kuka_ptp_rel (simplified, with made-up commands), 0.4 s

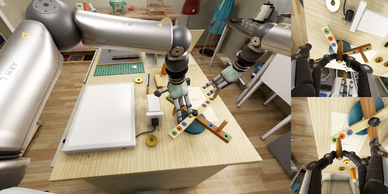R joints 111 34 -123 66 -65 23 10, 704 -321 211, 18 9 -98, -42 91 1, 11, tips 0 -16 144, 23 83 143, 0 13 146, -23 83 144. L joints 112 6 -105 91 -65 18 22, 534 -80 233, 8 -18 -98, 92 40 0, 11, tips 0 16 144, 23 -78 145, 0 -13 146, -23 -78 145. Torso joints 934. Base. Head 8 46. Camera 138 8 673, 68 10 -72, 14 -99 0

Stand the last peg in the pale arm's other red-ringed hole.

R: PTP_REL {A1 -2.50, A2 -2.49, A3 -1.66, A4 -6.19, A5 2.24, A6 2.80, A7 -5.01}
R: GRIP(0.0)
L: PTP_REL {A1 -2.26, A2 -4.28, A3 -2.82, A4 -1.88, A5 4.55, A6 -0.27, A7 -6.16}
L: GRIP(0.0)
